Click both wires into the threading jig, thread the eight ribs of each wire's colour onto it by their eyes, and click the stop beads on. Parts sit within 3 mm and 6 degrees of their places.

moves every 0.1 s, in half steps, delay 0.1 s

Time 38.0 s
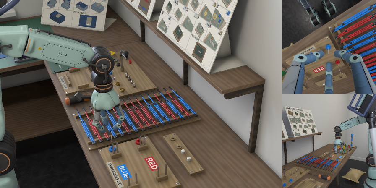C532 R461711538500600500560500580032t500476646i520512647m479512647e384622513

R444494572500468502500
R439500576502464502500
R441508574502466502500
R442514572502466502500
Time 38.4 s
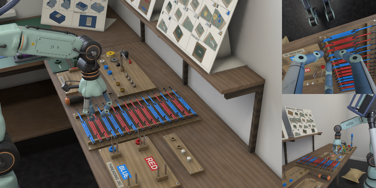C532 R450710551500600499542501591032t500476646i520512647m479512647e380622507

R449528563502464502500
R456544553502464500500
R467544541502476500500
R477534528502490502500
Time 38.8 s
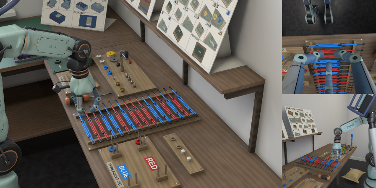C532 R438717566501600499515501599032t500476646i520512647m479512647e385622505

R488520515
hold
hold
R488514517
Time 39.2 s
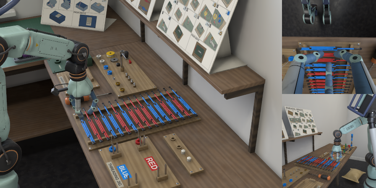C532 R436720568500600500513500599032t500476646i520512647m479512647e387623507

R476528536500500504500
R468536549
R466538552500502504500
R471532541499502506500
